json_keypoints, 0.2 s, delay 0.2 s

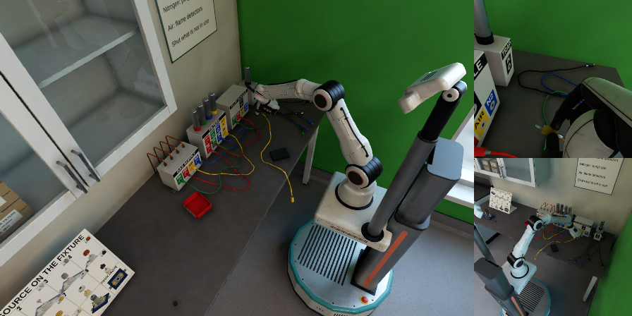R 723 -314 942, 38 5 -92, -25 -95 -16, 0, tips 25 54 154, 26 82 155, 9 64 89, -15 61 79, -31 60 72. Base. Camera 70 903 2049, 39 -55 -73, -86 -51 -7
{"arm": {"points": [677.7, -319.8, 1053.0, 725.6, -304.2, 943.6, 720.5, -323.3, 940.5], "thumb": [24.9, 53.8, 153.5], "index": [26.2, 81.8, 155.4], "middle": [9.0, 63.9, 88.7], "ring": [-14.5, 60.8, 79.0], "little": [-31.4, 59.6, 71.9]}, "base": [0.0, 0.0, 0.000]}

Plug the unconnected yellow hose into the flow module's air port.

{"arm": {"points": [735.8, -361.4, 1002.0, 776.4, -328.5, 893.5, 776.2, -348.0, 889.3], "thumb": [29.1, 83.9, 134.5], "index": [32.1, 52.7, 135.2], "middle": [9.0, 64.2, 88.6], "ring": [-14.8, 60.4, 79.0], "little": [-30.5, 59.0, 72.4]}, "base": [0.2, 0.0, 0.000]}
